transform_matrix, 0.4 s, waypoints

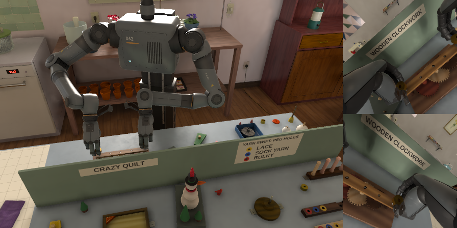R 460 -146 99, 0 0 -100, 96 30 0, 22, tips 16 27 123, 25 67 125, 6 65 125, -14 43 57. L 377 48 98, 0 -1 -100, -95 -31 0, 22, tips 16 -28 124, 25 -66 125, 6 -67 125, -14 -42 57. Base. Camera 1196 339 913, -79 -15 -60, -20 98 1
right matrix: -0.296 0.955 -0.004 0.460 0.955 0.296 0.003 -0.146 0.004 -0.003 -1.000 0.099; gripper: 0.022; thumb: 0.016 0.027 0.123; index: 0.025 0.067 0.125; middle: 0.006 0.065 0.125; ring: -0.014 0.043 0.057
left matrix: 0.313 -0.950 0.003 0.377 -0.950 -0.313 -0.008 0.048 0.008 0.000 -1.000 0.098; gripper: 0.022; thumb: 0.016 -0.028 0.124; index: 0.025 -0.066 0.125; middle: 0.006 -0.067 0.125; ring: -0.014 -0.042 0.057
base: 0.000 0.000 0.000

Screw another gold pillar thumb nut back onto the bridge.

right matrix: -0.297 0.955 -0.004 0.460 0.955 0.297 0.003 -0.146 0.004 -0.003 -1.000 0.090; gripper: 0.007; thumb: 0.018 0.042 0.119; index: 0.024 0.060 0.123; middle: 0.006 0.057 0.122; ring: -0.013 0.042 0.056
left matrix: 0.313 -0.950 0.003 0.377 -0.950 -0.313 -0.008 0.048 0.008 -0.001 -1.000 0.089; gripper: 0.007; thumb: 0.018 -0.043 0.120; index: 0.025 -0.060 0.123; middle: 0.006 -0.059 0.122; ring: -0.013 -0.042 0.056
